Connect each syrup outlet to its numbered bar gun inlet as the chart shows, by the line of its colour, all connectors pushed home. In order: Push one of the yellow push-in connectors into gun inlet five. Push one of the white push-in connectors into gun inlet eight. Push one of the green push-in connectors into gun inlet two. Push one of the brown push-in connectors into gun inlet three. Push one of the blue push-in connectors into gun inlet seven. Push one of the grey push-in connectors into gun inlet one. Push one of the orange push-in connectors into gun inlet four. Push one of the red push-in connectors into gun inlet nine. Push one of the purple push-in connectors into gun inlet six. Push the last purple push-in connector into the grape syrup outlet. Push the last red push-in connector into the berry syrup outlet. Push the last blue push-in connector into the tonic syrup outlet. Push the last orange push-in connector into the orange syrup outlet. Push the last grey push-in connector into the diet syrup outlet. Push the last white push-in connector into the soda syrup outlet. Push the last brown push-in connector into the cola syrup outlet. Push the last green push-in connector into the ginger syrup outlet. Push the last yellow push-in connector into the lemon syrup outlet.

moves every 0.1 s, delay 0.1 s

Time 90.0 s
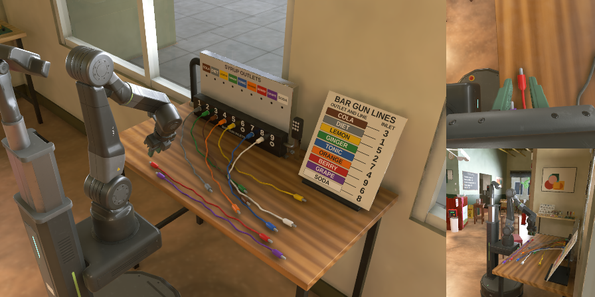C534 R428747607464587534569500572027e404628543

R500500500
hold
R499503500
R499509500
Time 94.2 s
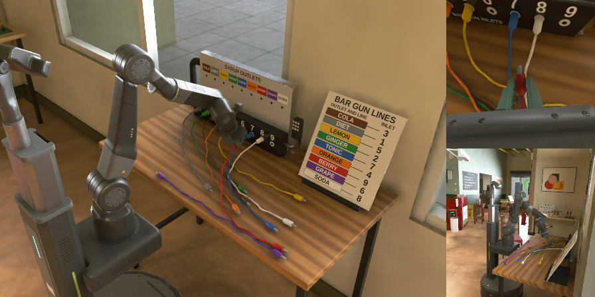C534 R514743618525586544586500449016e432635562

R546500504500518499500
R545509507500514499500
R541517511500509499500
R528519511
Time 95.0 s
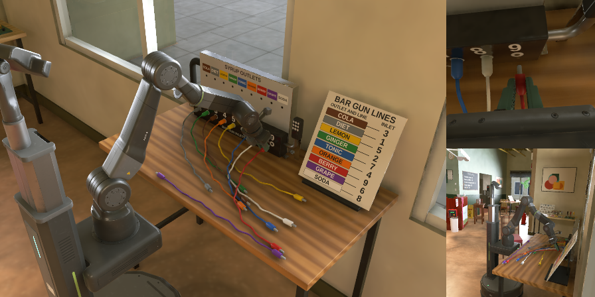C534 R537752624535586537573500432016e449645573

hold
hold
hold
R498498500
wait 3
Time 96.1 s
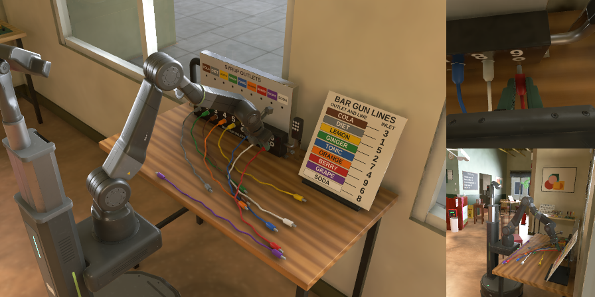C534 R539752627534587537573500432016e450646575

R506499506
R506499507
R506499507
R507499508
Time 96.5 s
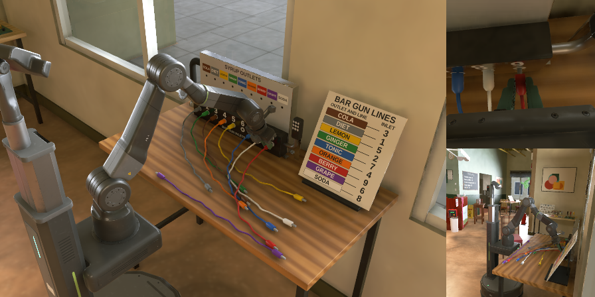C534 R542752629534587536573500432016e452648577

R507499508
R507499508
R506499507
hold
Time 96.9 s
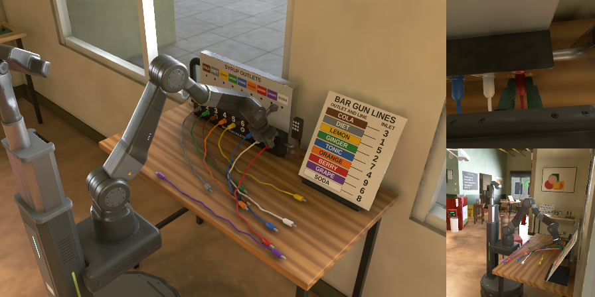C534 R543752631533587536573500432016e453649578

R501499501
R498499499
R498499498
hold
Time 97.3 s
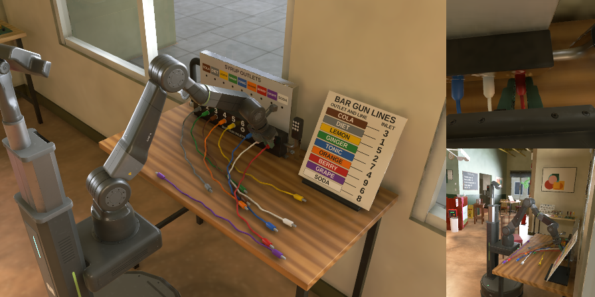C534 R543752631534587537573500432016e453649577

hold
hold
R499498500
R499498500500500500511
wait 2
R499499500
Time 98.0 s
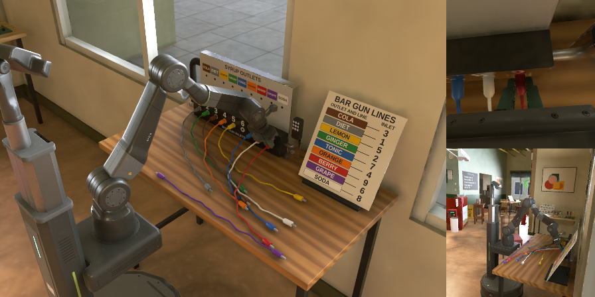C534 R543752631534587537573500432027e453649577

R499499500
R497492497
R493484494
R482476488500498500500
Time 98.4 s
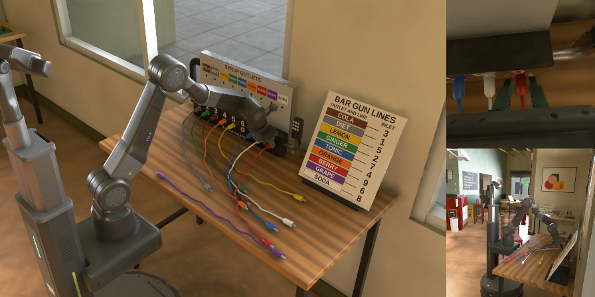C534 R542750630534587537573500432027e451647576

R471472484500495500500
R462479483500490500500
R457492485500485500500
R458499487500482500500
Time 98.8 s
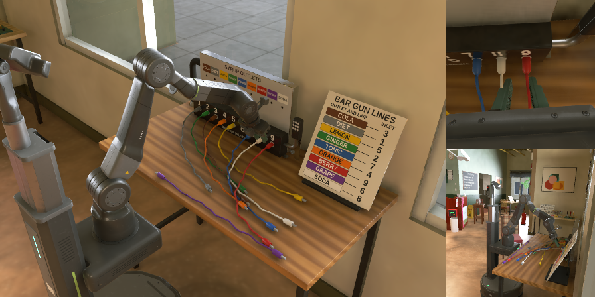C534 R529741623530586540580500440027e439638566

R460499488500481500500
R460500488500481501500
R460500487500481501500
R461500487500481500500
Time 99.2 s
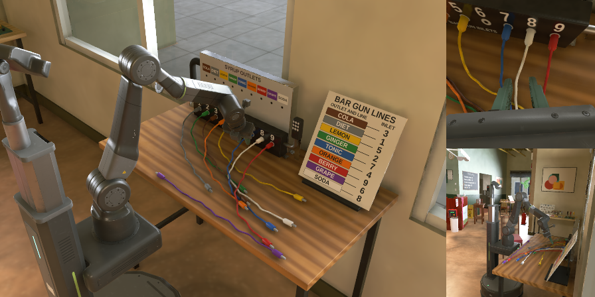C534 R512741618518586547593500464027e432634560

R461499488500481500500
R461500488500481500500
R461500487499481500500
R461500486499481501500
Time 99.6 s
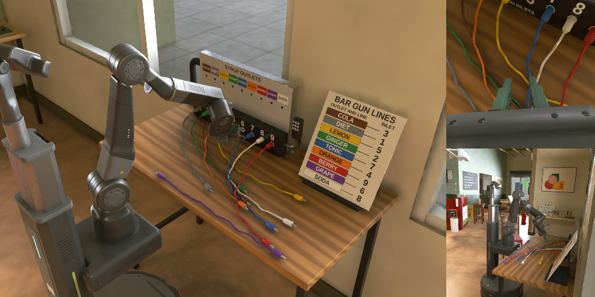C534 R495741612504586550600500492027e424631554

R461500487500481501500
R461500487500481500500
R461499486500481500500
R461500486500481501500
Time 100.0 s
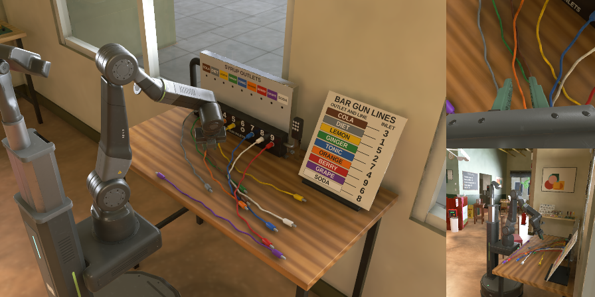C534 R479741606490587549598499520027e417629550

R461500486500481501500
R461500486500481500500
R462500486500481500500
R462501486500481500500
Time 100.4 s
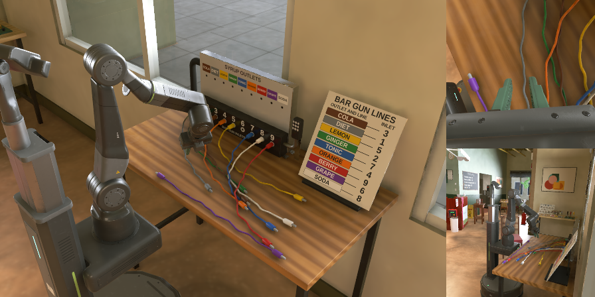C534 R462741600477586544588500547027e410628545

R461502486500481500500
R458506484499483501500
R458510484499486501500
R468512488500491500500
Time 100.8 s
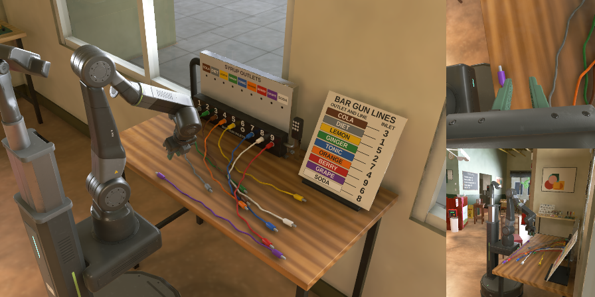C534 R444743593465587536573500569027e403628541

R480511493500496500500
R491506497
hold
hold
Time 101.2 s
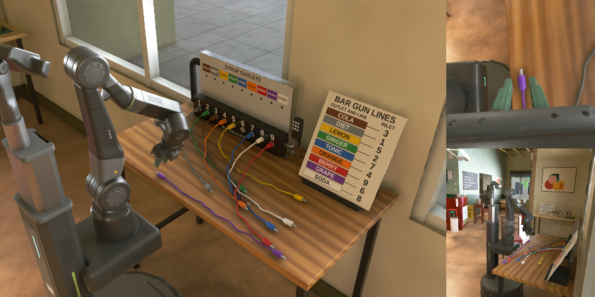C534 R437747590463587534569500573027e402628540

hold
R500500500
hold
R501501500
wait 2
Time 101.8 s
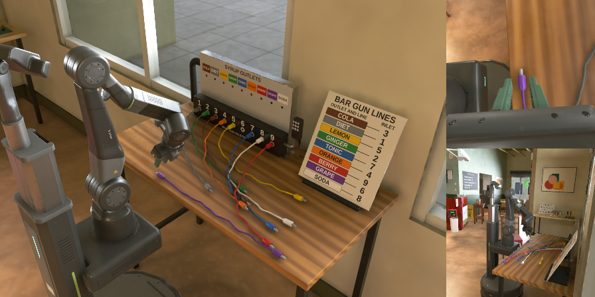C534 R437747590463587534569500573027e402628540

hold
R499506500
R499513501
R499521501
R498525501
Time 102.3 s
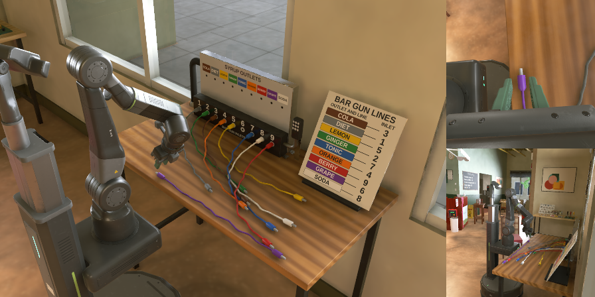C534 R437751590463587534569500573027e407628544

R499523501500500499500
R500517501
R500513500
R500510499
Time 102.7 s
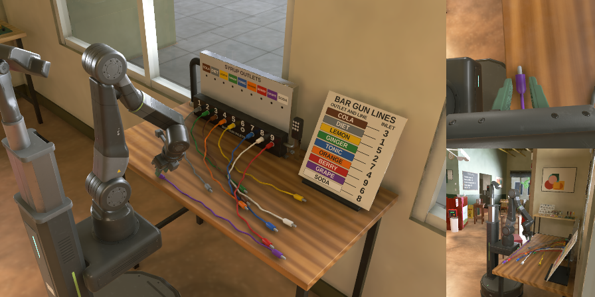C534 R437760591464587534568500573027e414629550

R500506499
hold
R499500500
R499500500500500500473
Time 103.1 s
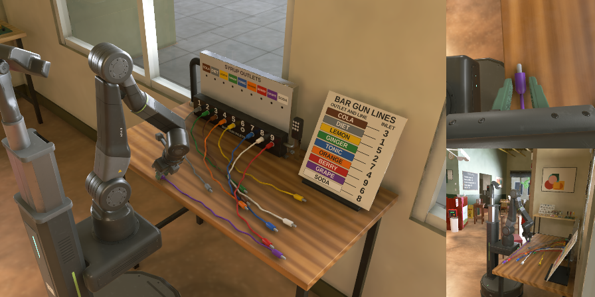C534 R437762591464587534569500573027e416629551

hold
hold
hold
hold
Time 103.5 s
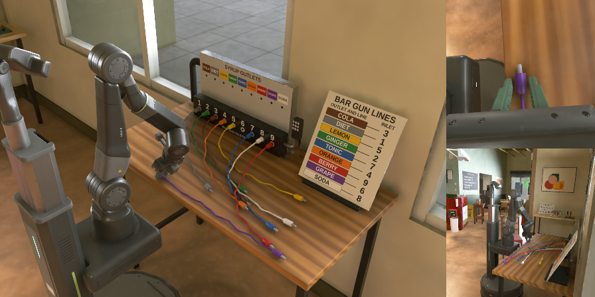C534 R436762591464587534568500573017e416629551

hold
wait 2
R500492500
R501482501500501500500
R506470506500506500500
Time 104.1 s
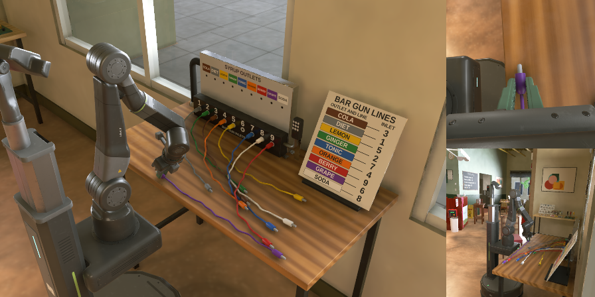C534 R437758591464587534569500572016e412629548

R513464512500511500500
R519470517501515500500
R523482521501517501500
R526492523500518501500
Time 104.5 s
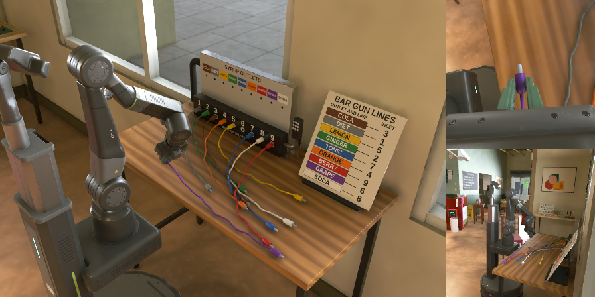C534 R444746598472587541582500557016e404628542

R527497524500519500500
R527498523501519500500
R527498523501519500500
R527498523500519499500
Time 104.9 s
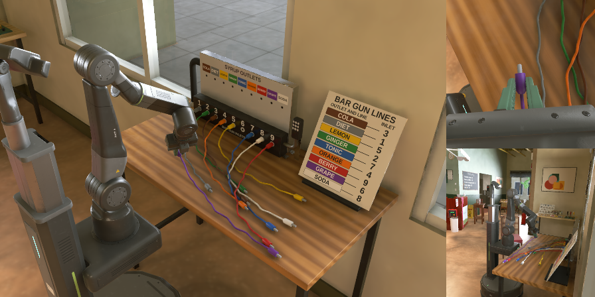C534 R456745608484586548595500531016e409628546

R526499522500519499500
R527498522500519500500
R527498522500518500500
R527498522501518500500
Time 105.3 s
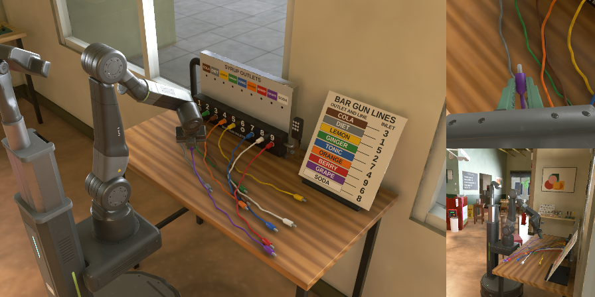C534 R468745618498587550600500504016e413629551

R527498522501519500500
R527498522500519499500
R526498522500519499500
R526498521500519500500
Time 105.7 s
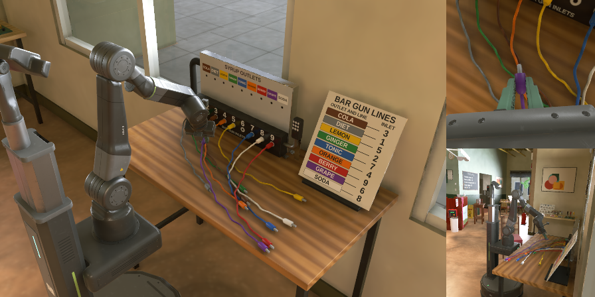C534 R479744628512586549597500476016e417631558

R527498520500519500500
R527498520501519499500
R527498521501519499500
R528499522500519500500
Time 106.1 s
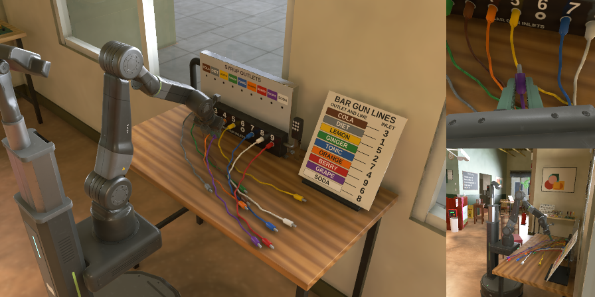C534 R491743637526586544586500449016e422633566

R529501523500518500500
R530509525501514499500
R530517526501509499500
R522519520
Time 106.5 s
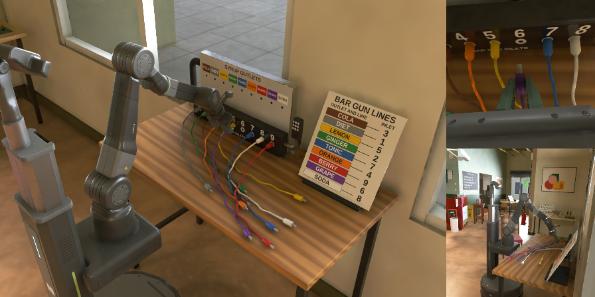C534 R504747649534586538574500433016e430639579

R512515511500502500500
R504508503
hold
hold
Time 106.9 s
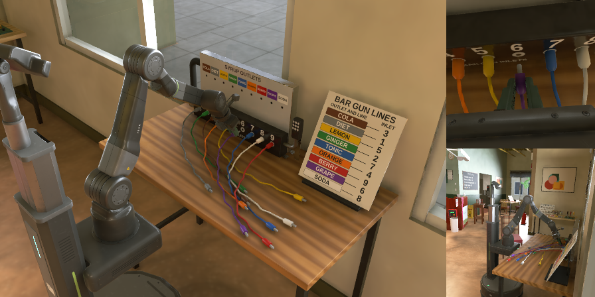C534 R507752652535586537573500431016e433642583

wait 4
R499498499
hold
hold
hold
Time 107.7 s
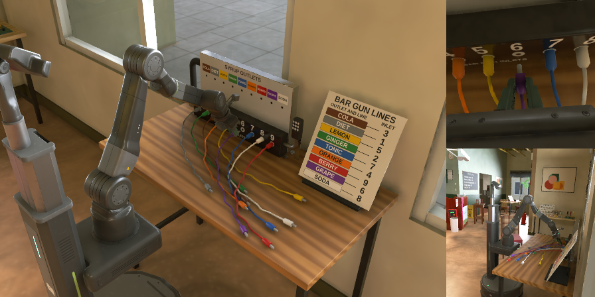C534 R507751652535586537573500432016e433642583

R504500503
R507500507500499500500
R508500508
R507499506
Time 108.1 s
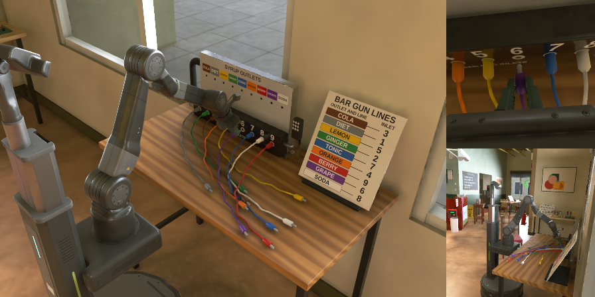C534 R509752654534586537573500432016e435644585

R506499506
R506499506
R506499506
R507499508
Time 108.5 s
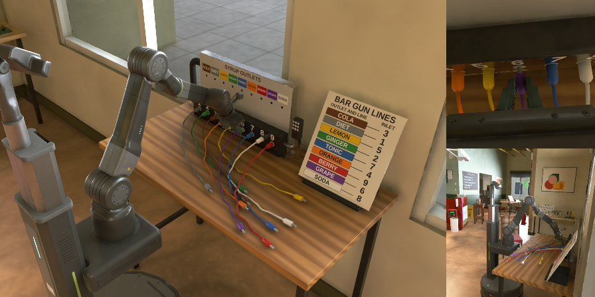C534 R512752657534586537573500432016e437645587

R507499507
R508499508
R507499507
hold
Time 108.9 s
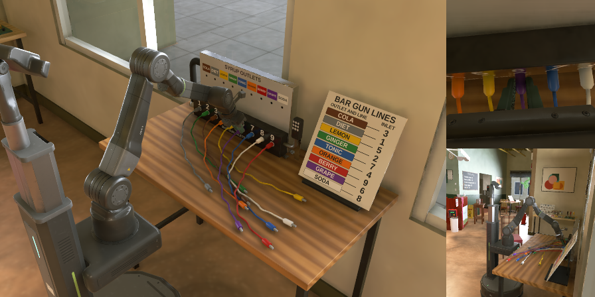C534 R513752658533587536573500432016e438647588

R502499502
R499499499
R499499498
hold
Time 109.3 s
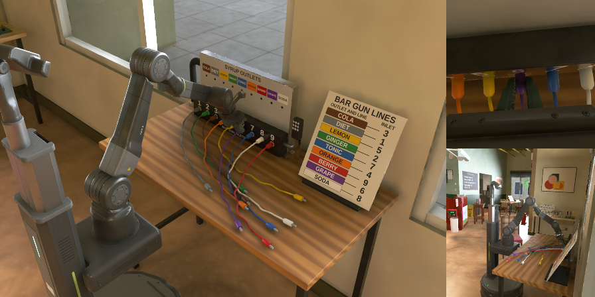C534 R513752658534586537573500432016e437646588

hold
hold
R500499500
R500499500500500500511
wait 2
R500499500
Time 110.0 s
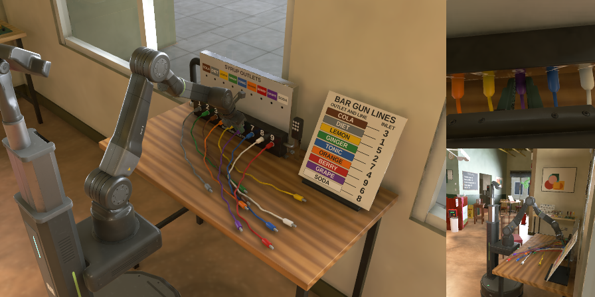C534 R513752658534586537573500432027e437646588

R500498499
R497492497
R494484492
R491475480500502500500
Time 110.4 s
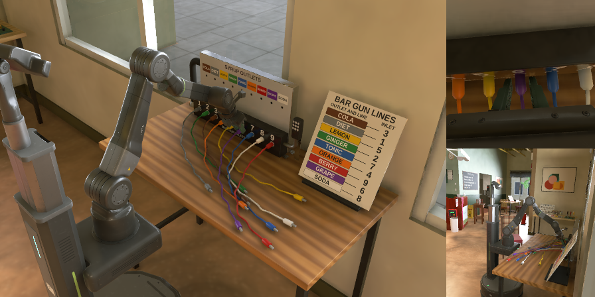C534 R513750658534586537573500432027e435644585

R491471467500505500500
R494480458500511500500
R498493454500516500500
R501499456500518500500
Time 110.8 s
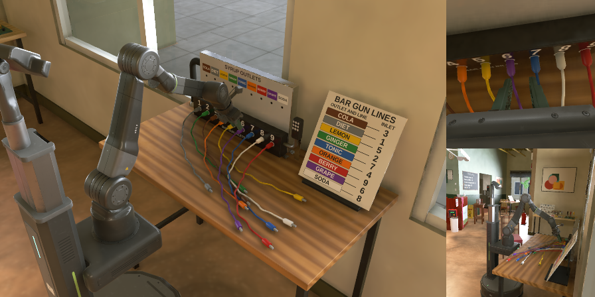C534 R510741643538586533565500424027e429637574

R501499459499519500500
R501500461499519500500
R500500462500519500500
R500500462500519500500
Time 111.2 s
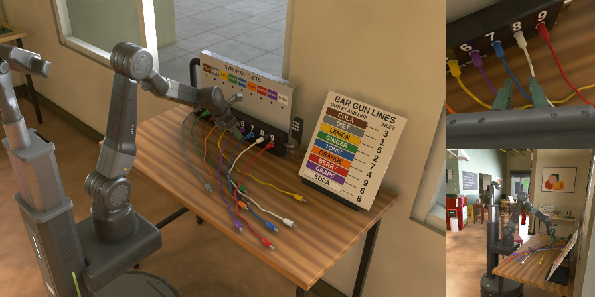C534 R511741626546586521542500409027e426635568

R500499462500520500500
R500500462500520500500
R500500462499519500500
R500500462499519500500
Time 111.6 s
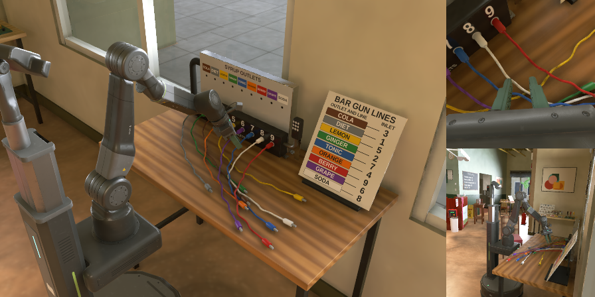C534 R511741609550586507513500401027e424633563

R500500461500519500500
R499499461500519500500
R499499462500519500500
R499500463499519500500
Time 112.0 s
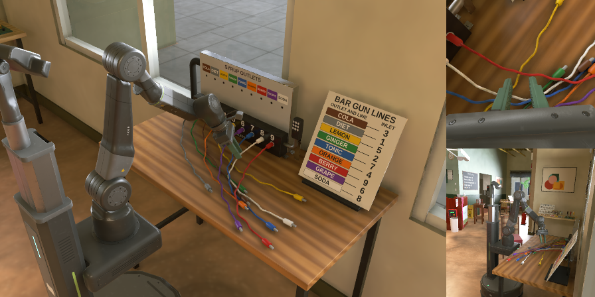C534 R512741592550587493485500401027e423632559

R499501462499519500500
R498500462500519500500
R498499462500519500500
R498499462500519500500
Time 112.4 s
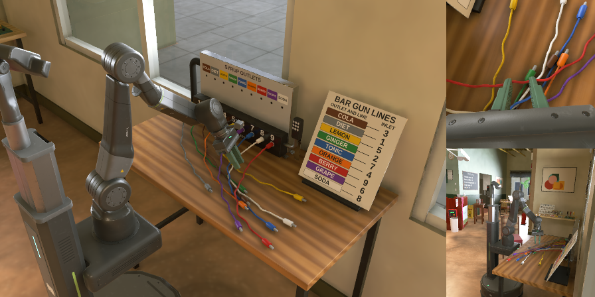C534 R512741576545587479458500409027e423631556

R498500463499519500500
R498500463499519500500
R498500463500519500500
R498500462500520500500
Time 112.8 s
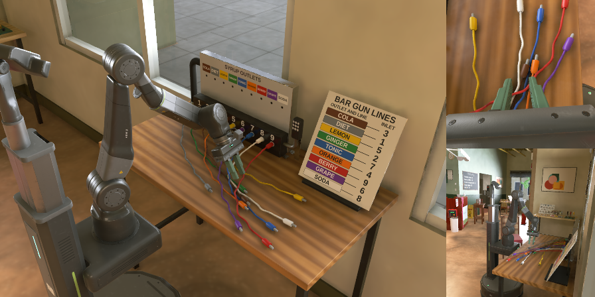C534 R511741560537587467434500425027e425631553

R497500463499520500500
R497500463499519500500
R497501461500518500500
R498506457500517500500
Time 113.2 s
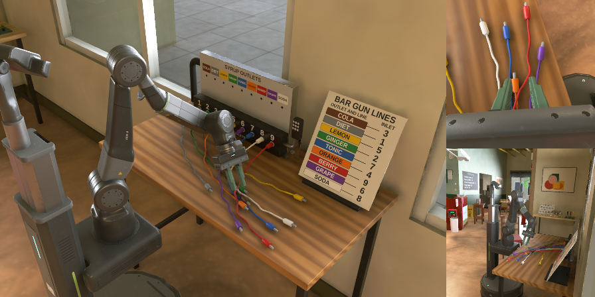C534 R511741543526587458415500447027e428632551

R498510455499514500500
R498512465499508500500
R498510479500504499500
R499506491
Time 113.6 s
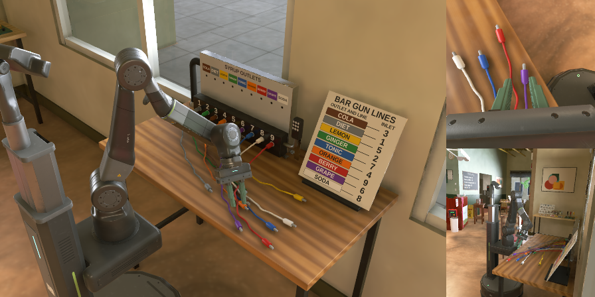C534 R510746527518587454407500463027e433633548

R499502497499500500500
hold
hold
R500499501
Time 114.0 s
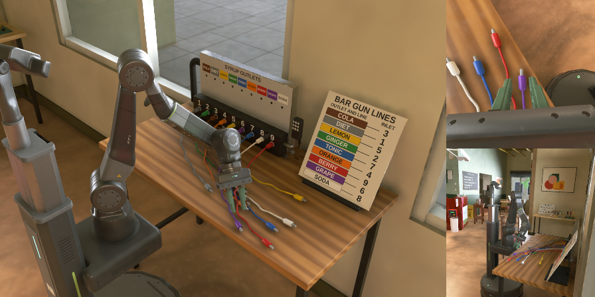C534 R510747526518586453407500463027e434633548

hold
R499502500
R499508499
R499516499
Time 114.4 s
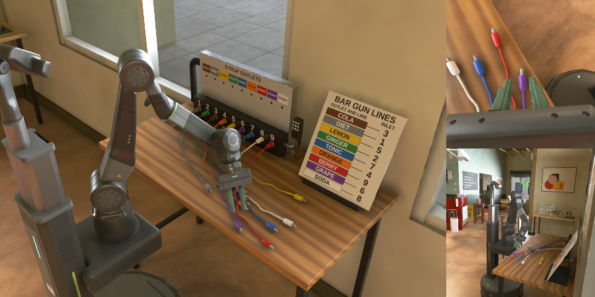C534 R510749525518586453407500463027e435634548

R499523499
R499524499
R499520499
R499515500
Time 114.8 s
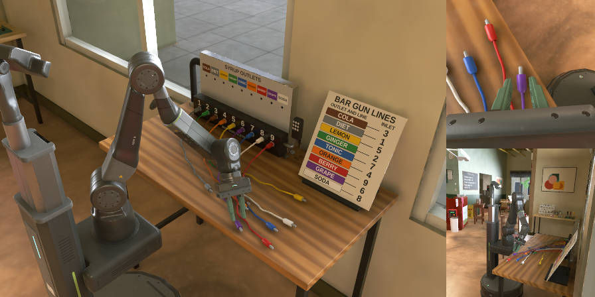C534 R510758525518586453407500463027e443637550

R499511500
R499507500
R499503500501500500500
hold
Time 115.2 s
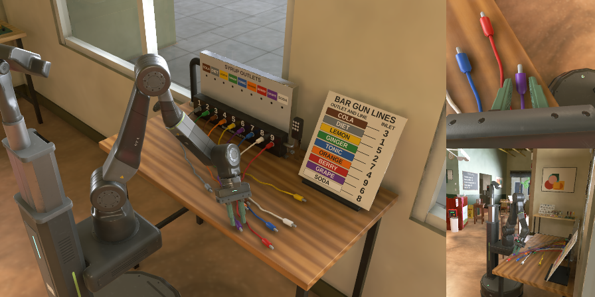C534 R510762525518587454407500463027e446638550

hold
R499500500500500500473
hold
hold
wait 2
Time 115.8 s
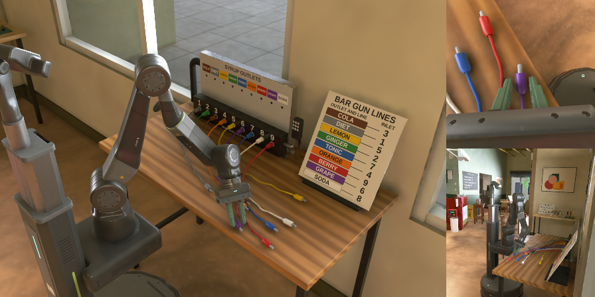C534 R510762525518587454407500463017e446638550

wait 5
R499499501
hold
hold
hold
R500492501
R500482503500499500500
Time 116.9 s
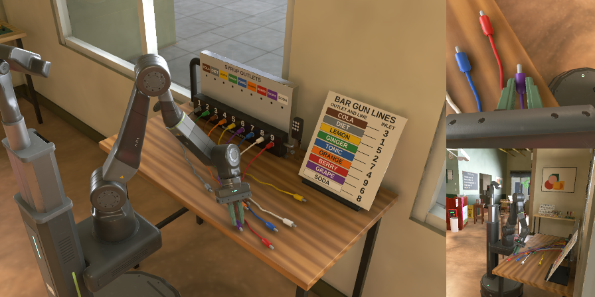C534 R510762525518587454407500463016e445637550

R501470510500495500500
R503463519500491500500
R505467526500487500500
R506477530500483500500
